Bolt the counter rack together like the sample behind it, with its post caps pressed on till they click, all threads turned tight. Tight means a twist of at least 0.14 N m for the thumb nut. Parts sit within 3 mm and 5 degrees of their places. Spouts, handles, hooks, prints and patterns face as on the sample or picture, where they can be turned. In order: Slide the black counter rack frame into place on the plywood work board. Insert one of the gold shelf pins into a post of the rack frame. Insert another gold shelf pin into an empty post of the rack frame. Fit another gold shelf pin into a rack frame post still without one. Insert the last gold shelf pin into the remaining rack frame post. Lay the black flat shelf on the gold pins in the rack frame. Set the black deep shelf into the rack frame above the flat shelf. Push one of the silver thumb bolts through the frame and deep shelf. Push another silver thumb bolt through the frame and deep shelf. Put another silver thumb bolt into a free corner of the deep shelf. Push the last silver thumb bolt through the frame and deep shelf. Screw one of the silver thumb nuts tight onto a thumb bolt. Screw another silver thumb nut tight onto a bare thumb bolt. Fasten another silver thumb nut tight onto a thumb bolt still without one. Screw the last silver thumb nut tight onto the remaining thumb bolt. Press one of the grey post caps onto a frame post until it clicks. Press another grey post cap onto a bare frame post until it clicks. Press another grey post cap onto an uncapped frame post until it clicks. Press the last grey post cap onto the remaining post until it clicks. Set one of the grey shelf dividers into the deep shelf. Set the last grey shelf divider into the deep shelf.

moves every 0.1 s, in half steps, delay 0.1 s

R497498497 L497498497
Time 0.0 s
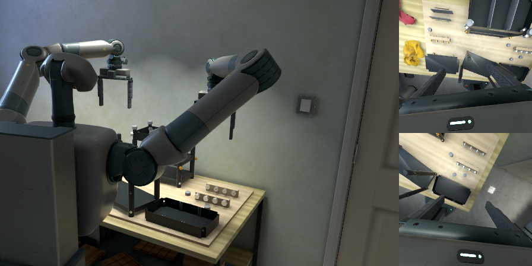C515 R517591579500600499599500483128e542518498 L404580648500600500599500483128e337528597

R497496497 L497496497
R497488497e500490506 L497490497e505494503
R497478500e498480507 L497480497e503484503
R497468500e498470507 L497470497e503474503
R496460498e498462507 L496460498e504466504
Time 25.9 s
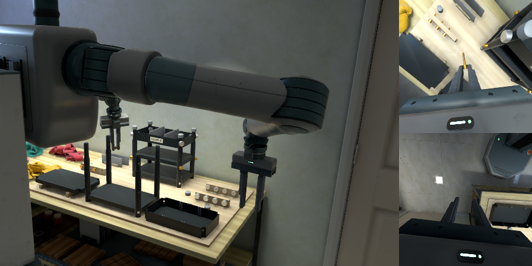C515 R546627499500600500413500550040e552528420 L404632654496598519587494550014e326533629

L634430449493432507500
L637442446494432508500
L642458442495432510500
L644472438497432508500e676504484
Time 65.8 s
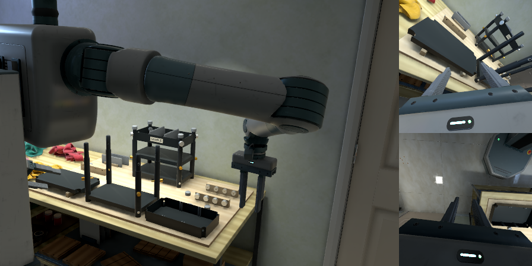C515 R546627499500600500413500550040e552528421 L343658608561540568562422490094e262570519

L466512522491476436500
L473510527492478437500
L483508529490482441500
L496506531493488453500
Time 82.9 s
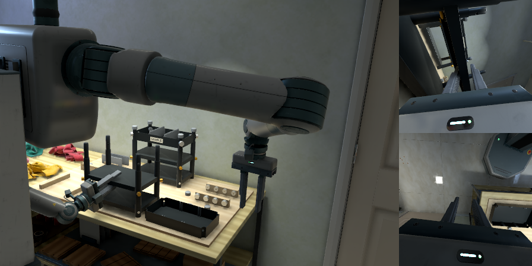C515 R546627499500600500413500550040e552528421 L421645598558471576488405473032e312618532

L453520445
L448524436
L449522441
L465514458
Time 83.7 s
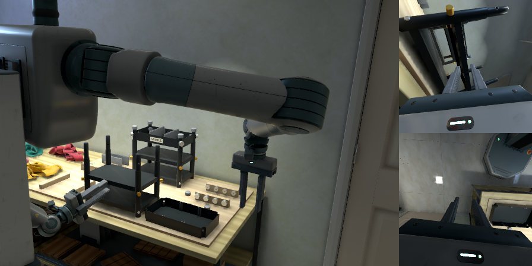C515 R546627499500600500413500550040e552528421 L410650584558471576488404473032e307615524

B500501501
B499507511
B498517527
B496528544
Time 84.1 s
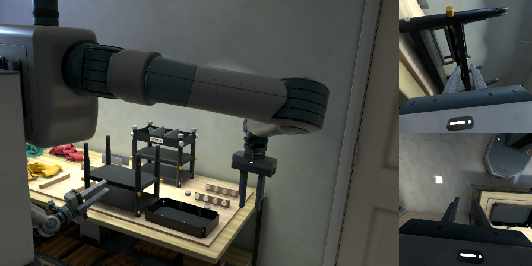C515 R546627501500600500413500549040e551528423 L409650584557471577488405473032e305615524

B494536555
B494539559
B495536555
B496527543
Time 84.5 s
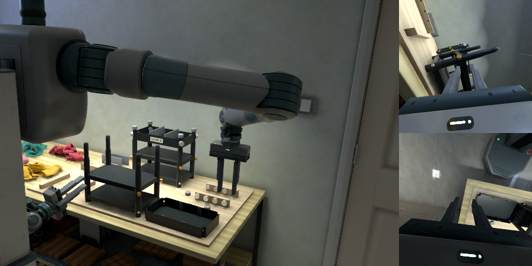C515 R526626532500600500406500535040e545528456 L378650593544471585492404472032e286615517

B497515525
hold
L509496495500500500500
hold
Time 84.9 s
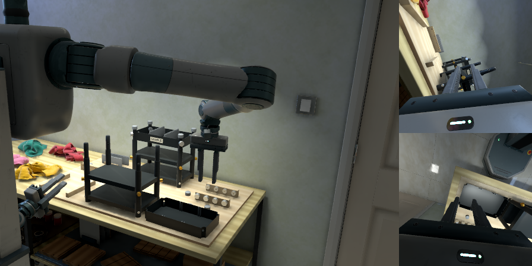C515 R514626547501600499404501527040e539528472 L361650595537471588495405471032e276615512

hold
hold
hold
hold
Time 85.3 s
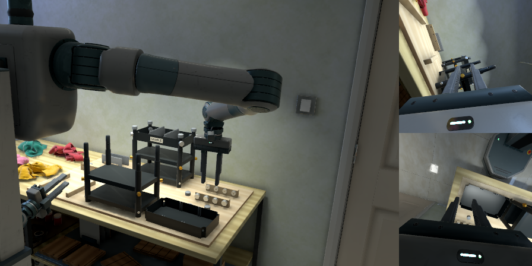C515 R515627547500600500404500527040e540528472 L362650595537471588494404471032e277615512

hold
hold
hold
hold
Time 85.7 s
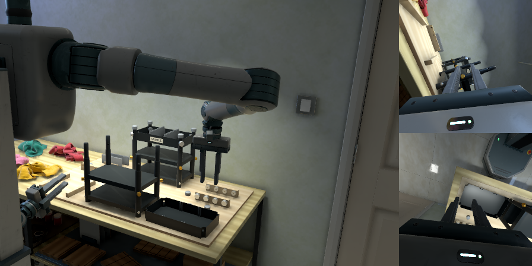C515 R515627547500600500404500527040e539528472 L362650595537471588494404471032e276615512

hold
hold
R497506500e500510500 L499508499e500510500
R499524499e500526500 L499524499e500526500
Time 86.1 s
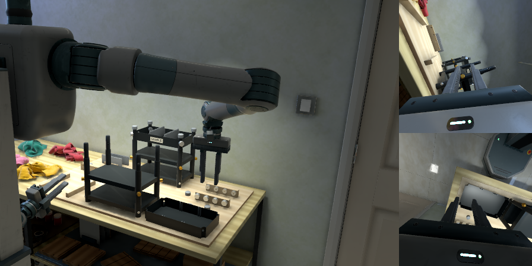C515 R515627547500600500404500527040e540528472 L362650595537471588494404471032e277615512

R499542499e500542500 L499542499e501542501
R499552499e500550503 L497552500e503550500
R497550500e500552503 L497552500e503552500
R496542498e500548500 L497544500e497548500
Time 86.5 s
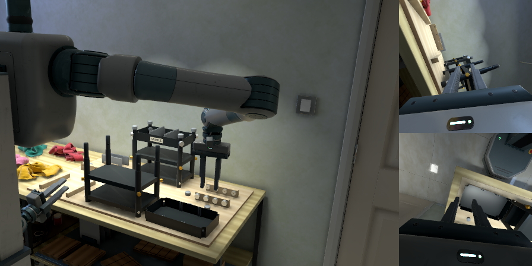C515 R515633547500600500404500527040e540534472 L362657595537471588494404471032e277621512

R496524498e500532500 L497526500e497532500
hold
hold
hold
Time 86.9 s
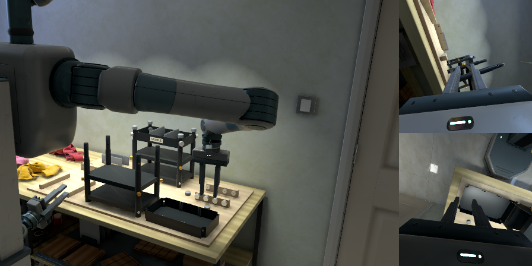C515 R515639547500600500404500527040e540541472 L362662595537471588494404471032e276627512

hold
R490504501500510500500 L499502499490502498500
R483510502500524500500 L499506501478502496500
R470516505500542500500 L494512508458504495500
R459522508500556500500 L492514515445504493500
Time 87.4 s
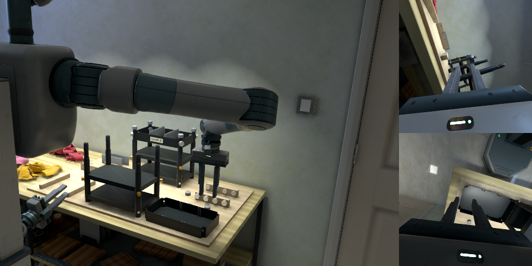C515 R513640547500600500406500535040e539542474 L362663596538478590493402479032e273625510

R451524512500566500500 L489512521434502492500
R449526509500570500500 L489508523433500491500
R454522509500562500500 L487500522438498491500e488476438
R460518506500554500500 L489494521449496492500e494484460
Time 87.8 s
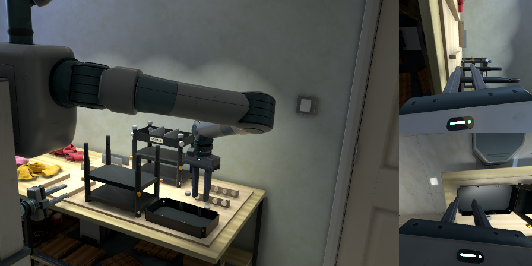C515 R507644549500600499424500565040e539545478 L360665599538508592488402513032e268620504

R467514508501546499500 L489492521458496492500e480488507
R466514507500546500484 L487490525458494492500e457488571
R464516508500548500500 L484490530454492493500e434480642
R461516508500550500500 L481490533449490494500e431470683
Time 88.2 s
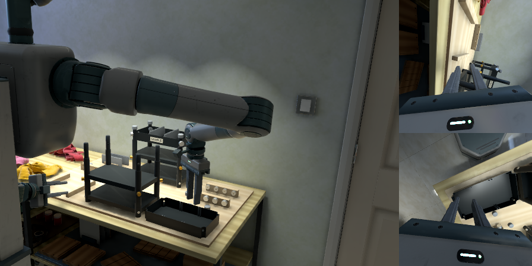C515 R500647550500600500447500585025e539548482 L359664603537531588482410540032e264618503

R457520509500556500500 L474486537444486497500e441458706
R454522509500562500500 L468478542438482497500e456444717
R451528509500568500500 L462468548435478499500e468428719
R453530507500568500500 L459460553433476501500e480410714
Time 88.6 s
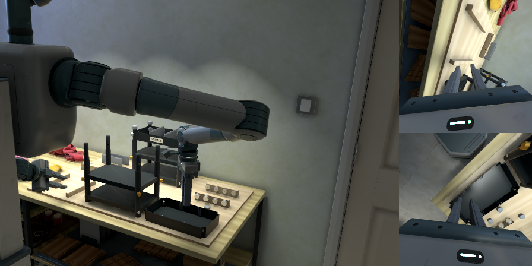C515 R493651551500600499479501598024e537553487 L355661610532557576474428565032e252611537

R456534508500568500500 L455452554436474504500e489394698
R460538506500564500500 L450444555437472505500e496396663
R464542505501560499500 L446436557442470507500e502404628
R473544503501548499500 L442426558440468508500e506416602
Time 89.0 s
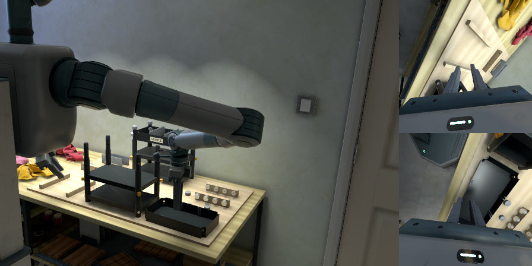C515 R485657553500600499520501598024e535559492 L347654620522582553463457582032e249595571

R482542500500536500500 L435416559440466511500
R492530500501522501500 L428406554440464514500
L424402547444464515500
L432412532454470515500e516448553
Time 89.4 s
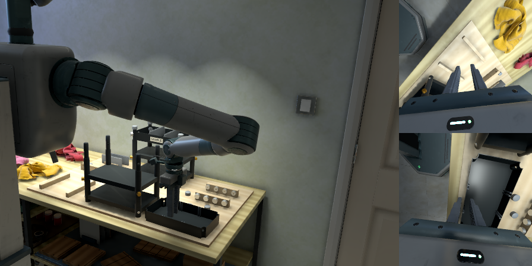C515 R482665553500600499543501590024e533566495 L336640630509597523448485584032e249580587

L447432518467478511500e509452540
L467460505480488507500e504466526
hold
hold
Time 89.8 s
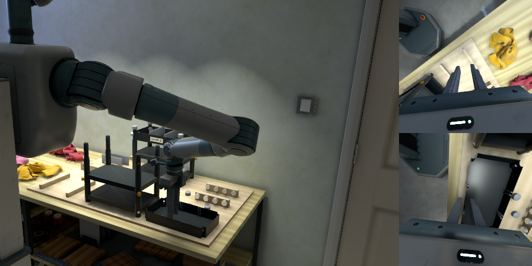C515 R482665553500600500544500590024e533566494 L325627635501600501436500577032e250571595

hold
hold
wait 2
L502500496
hold
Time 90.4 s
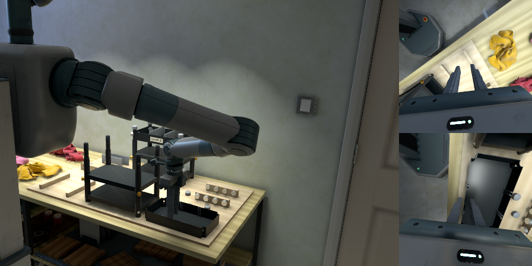C515 R482665553500600500544500590024e533566494 L325627635500600500436500577032e250570595

hold
hold
R500512497
R499528496e494510511 L501498499
R499540496
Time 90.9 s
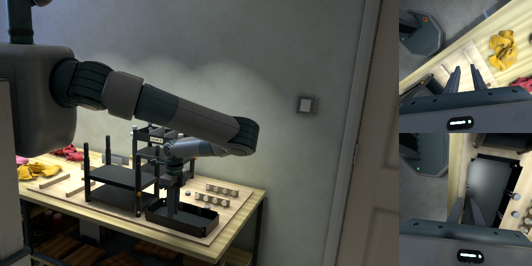C515 R482666553500600500544500590024e533566494 L325627635500600500436500577032e250570595

R500542497
R502540496
R499536496
R499524496
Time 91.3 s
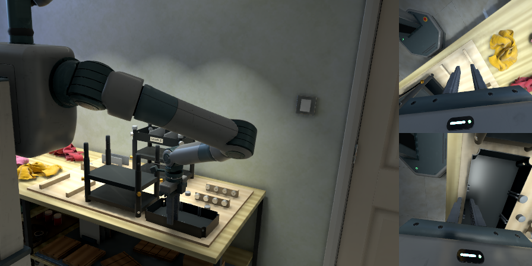C515 R482673553500600499544501590024e532569495 L325627635500600500436500577032e251570595

hold
hold
hold
R500498497500500500476
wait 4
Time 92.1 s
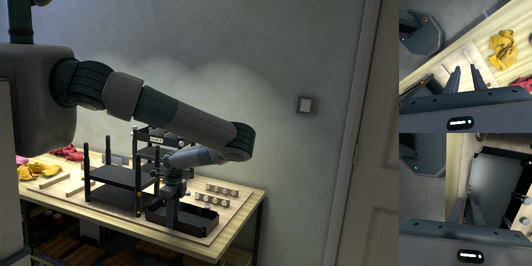C515 R482676553500600499544501590024e531571495 L325627635500600500436500577032e251570595

hold
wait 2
R501494499
R501482499
R501470499
